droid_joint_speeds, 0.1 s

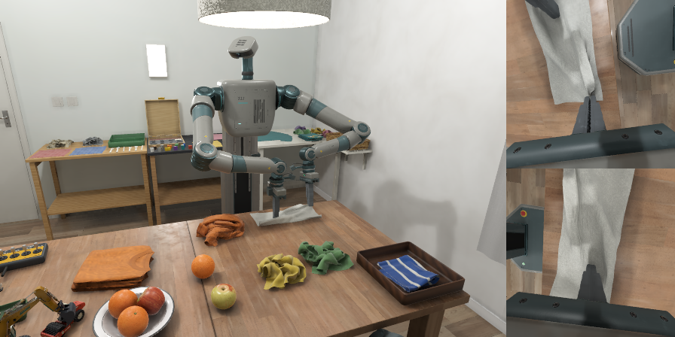R joints 63 13 -101 102 60 -80 4, 455 25 14, 0 0 -100, 100 0 0, 0. L joints 52 53 -98 134 32 -79 -1, 397 239 30, 23 0 -97, -97 0 -23, 3. Torso joints 779. Base. Camera 1712 -487 712, -91 29 -32, 30 95 0

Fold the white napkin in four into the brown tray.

[0.00, 0.00, 0.00, 0.00, 0.00, 0.00, 0.00, 1.00, -0.03, 0.01, -0.01, 0.00, -0.11, 0.01, 0.02, 0.96, 0.000, 0.000, 0.000, 0.00]
